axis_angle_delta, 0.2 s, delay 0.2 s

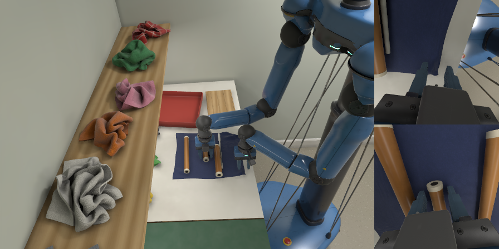R 476 -154 785, 0 0 -100, 99 -12 0, 43. L 313 -39 796, 0 0 -100, -99 17 0, 34. Base. Camera 630 750 1855, -6 -73 -68, -98 16 -8

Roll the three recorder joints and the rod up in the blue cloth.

right position: 0.0 0.0 0.0; rotation: 0.45 -0.46 -0.77 0.1; gripper: 3.3
left position: 0.0 0.0 0.0
